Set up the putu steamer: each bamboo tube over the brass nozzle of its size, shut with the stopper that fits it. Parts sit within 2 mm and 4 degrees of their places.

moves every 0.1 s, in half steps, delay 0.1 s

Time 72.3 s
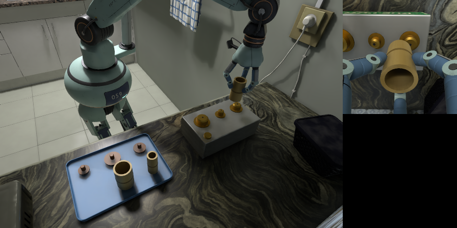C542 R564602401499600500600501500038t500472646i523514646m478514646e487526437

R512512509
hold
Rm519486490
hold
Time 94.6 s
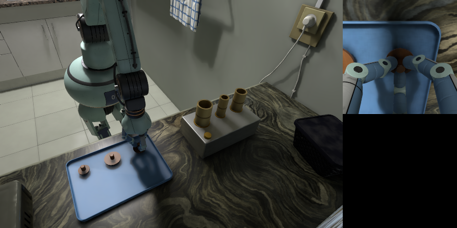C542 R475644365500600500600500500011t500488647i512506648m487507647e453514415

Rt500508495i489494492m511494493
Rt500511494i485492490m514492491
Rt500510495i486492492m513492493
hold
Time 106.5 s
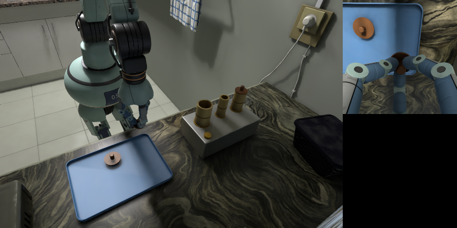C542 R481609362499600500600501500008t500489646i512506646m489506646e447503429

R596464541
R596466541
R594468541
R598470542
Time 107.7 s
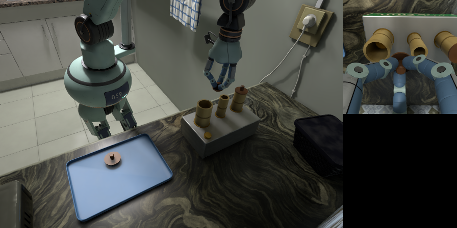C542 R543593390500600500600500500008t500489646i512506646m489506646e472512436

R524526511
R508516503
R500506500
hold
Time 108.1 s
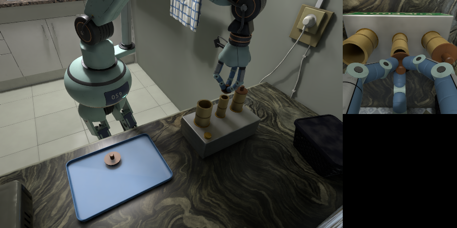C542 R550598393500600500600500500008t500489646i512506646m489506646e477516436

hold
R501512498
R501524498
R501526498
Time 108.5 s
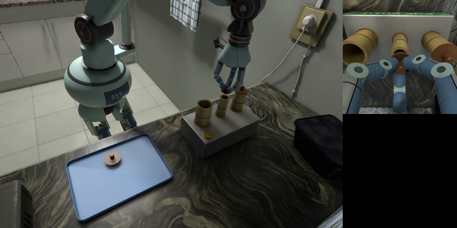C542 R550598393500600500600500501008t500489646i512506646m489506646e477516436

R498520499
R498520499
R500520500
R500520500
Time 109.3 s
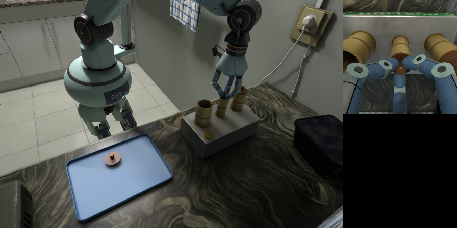C542 R550605392501600500600499500008t500490645i512506645m489506645e478518435

R502510501t500504498i493496497m507496497
R502502501t500500501i499500500m501500500
R500500500t500498500i502501500m498501500
R500500500t500496500i503502500m497502500
R500492500t500489500i508505500m492505500
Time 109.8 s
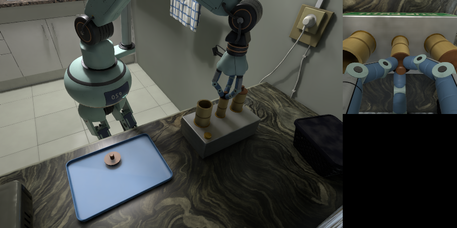C542 R550604392500600500600500500011t500488646i513507646m488507646e478518435

R498478499t500489500i509505500m490506500
R488460493i505503501m494504501
R469452486
R437462475t500499501
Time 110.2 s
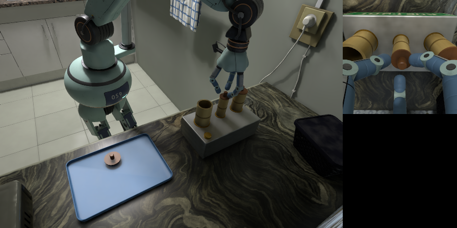C542 R549600392500600500600500501031t500477646i521512646m479512646e477516435

R411484463
R400502459
R398516459
R400524459
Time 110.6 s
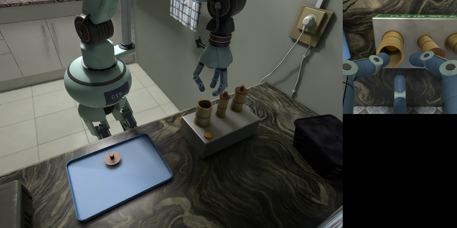C542 R532596385501600500600499500032t500476647i521512647m479512647e466508436

R400530459
R402534460
R402536460
R402538460
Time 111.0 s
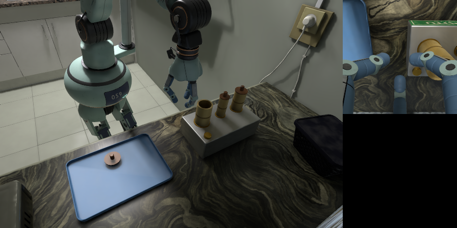C542 R510602376501600500600499501032t500476647i521512647m479512647e456504434

R406542461
R406544461
R406546461
R407548464
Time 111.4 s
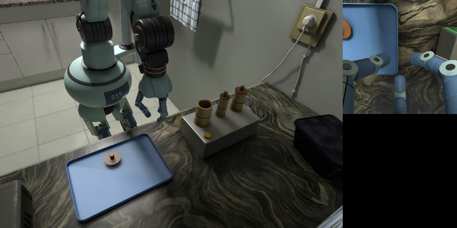C542 R489611367501600500600499500032t500476647i521512647m479512647e450503430

R409550465
R411552463
R411556463
R424552468
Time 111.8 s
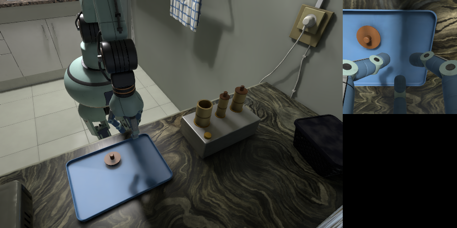C542 R469622359500600500600500501032t500476647i521512647m479512647e445505423

R439548476
R457540484500502500500
R476530491
R489518496
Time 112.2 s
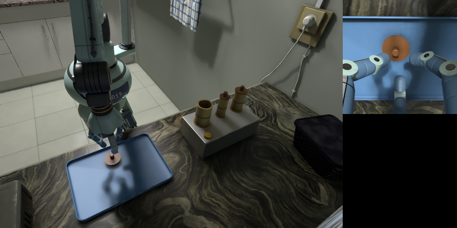C542 R455632354500600500600500500032t500476647i521512647m479512647e441510415

hold
hold
hold
R503520499t500506500i495498500m505497500
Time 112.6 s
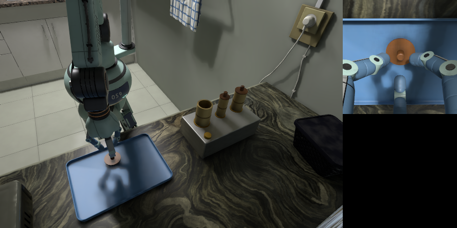C542 R453634353500600500600500500032t500476647i521512647m479512647e441511413

R503538497
R503542497t500506500i495497500m505497500
R503534499t500506500i495497500m505497500
R500524500t500506500i495497500m505497500
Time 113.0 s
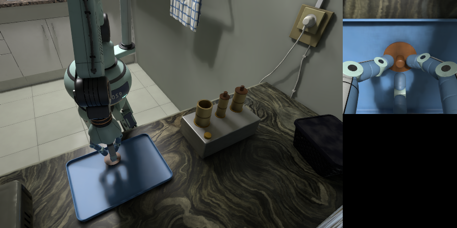C542 R454642353500600500600500500020t500482647i516509647m484509647e442514410

R499516502t500506500i495497500m505497500
R500508500t500506500i495497500m505497500
Rt500502499i498499499m502499499
Rt500505497i493496496m507496496
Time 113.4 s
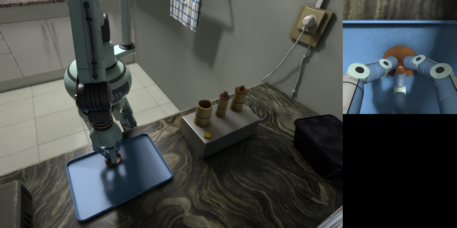C542 R454644353500600500600500500010t500488648i512507648m488507648e443516408

Rt500509494i488493492m512493492
Rt500511494i486492491m515491491
hold
R500496500m514492492
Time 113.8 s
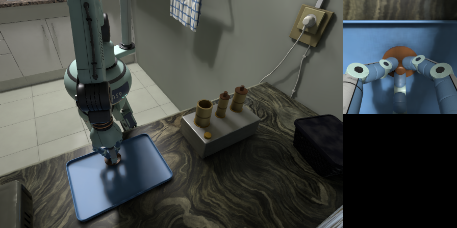C542 R454645353500600500600500500008t500489646i511506646m489507646e443516408

R500484500t500507497i491495495m510495495
R504468501
R516452508
R531440514
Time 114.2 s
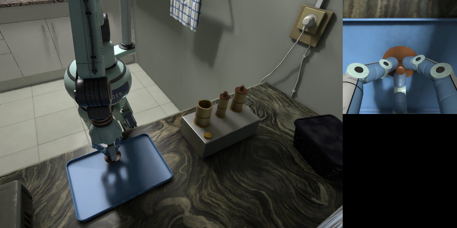C542 R455640353500600500600500499009t500489647i511506646m489507647e442514410

R551434518
R566432524
R573436527t500508496i489495494m510494494
R577440528
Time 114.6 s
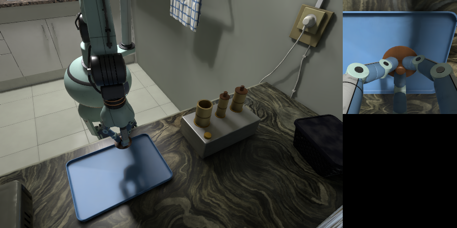C542 R466626358500600500600500500009t500489647i511506646m489507647e445508419

R579446529500500500500
R583450530m511493494
R583452530
R585454531t500509495i488494493m512493493
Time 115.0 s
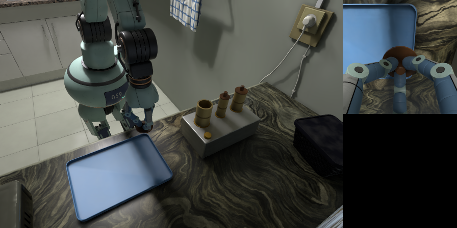C542 R484614364500600500600500500009t500489646i511506646m488507646e449504427

R585456531m513493493
R586458532t500510495i487493493m513493492
R588460532i486493492m514492492
R590462533500500500500
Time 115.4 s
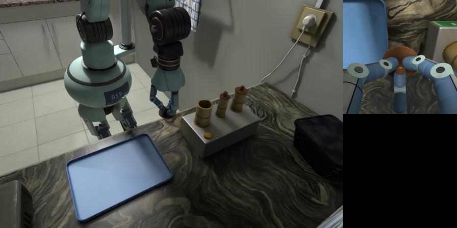C542 R503604371500600500600500500008t500489646i511506646m489507646e454503432

R590466535
R588472534
R581480529
R570488525
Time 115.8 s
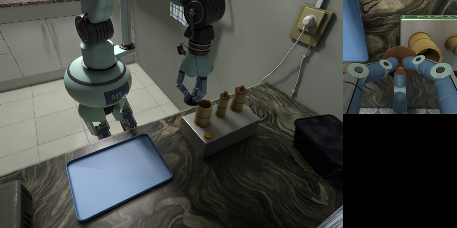C542 R522597378499600500600501500008t500489646i511506646m489507646e461506434

R549502518
R530510511
R513510505
R504504501
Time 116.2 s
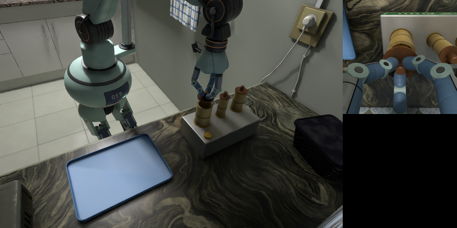C542 R531598382500600500600500500008t500489646i511506646m489507646e467509434

R500500500
hold
R500502500
R498512499
R498522499
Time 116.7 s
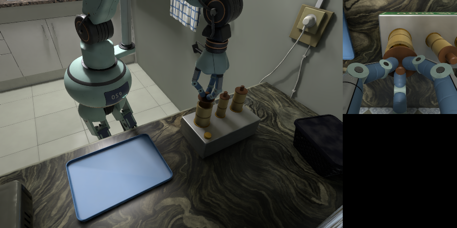C542 R531598382500600500600500500008t500489646i511506646m489507646e467510434

R500524500
R500520500
R500520500
R500520500
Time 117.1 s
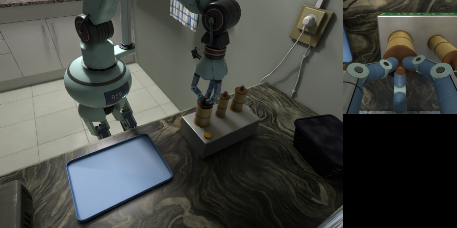C542 R531603382500600500600500500008t500489646i511506646m489507646e468511433

R500520500
R500522500
R500520500
hold
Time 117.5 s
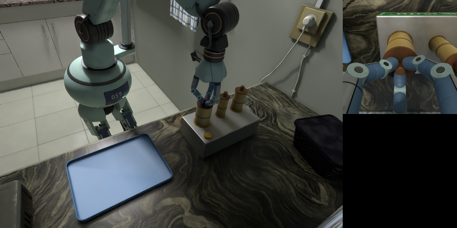C542 R531605382501600499600499500008t500489646i511506646m489507646e468511433

hold
R500510500t500505498i493496497m507496497
R500502500t500500501i499500500m501500500
R500500500t500498500i502501500m498501500
R500500500t500496500i503502500m497502500
R500492500t500488500i509505500m491505500
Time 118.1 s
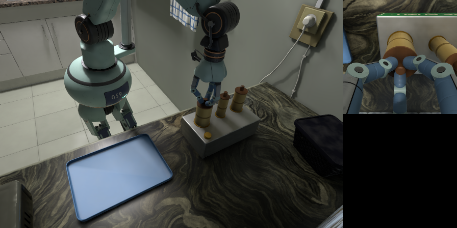C542 R531604382500600500600500500011t500488647i512507647m487507647e468511433

R500478500t500476500i521512500m478512500
R497458503t500474500i523513500m477513500
R491444507m484509500
R479430518i508505500
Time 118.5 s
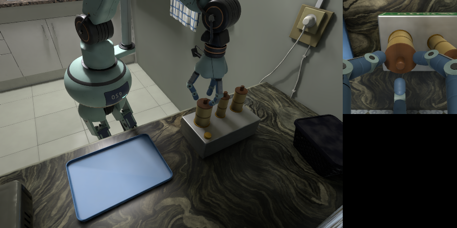C542 R531598382500600500600500500060t500462647i532519647m467519647e466508435

R464424527
R455438537
R452458538
R461478532
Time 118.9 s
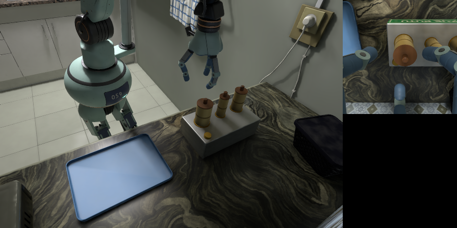C542 R524585388500600500600500500069t500457647i537522647m463521647e458502440

R473490522
R485498512
hold
R500500500
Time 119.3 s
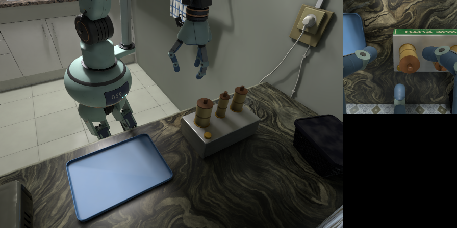C542 R518582393500600500600500500069t500457647i537522647m463521647e452497445

hold
hold
hold
hold
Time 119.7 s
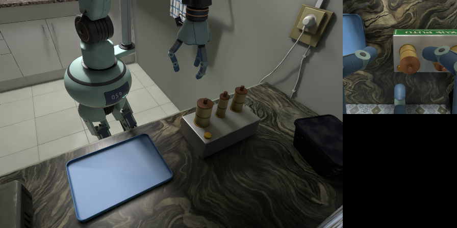C542 R518582393500600500600500500069t500457647i537522647m463521647e452497445

hold
hold
hold
hold
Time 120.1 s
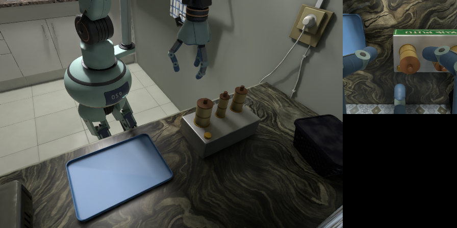C542 R518582393500600500600500500069t500457647i537522647m463521647e452497445

done
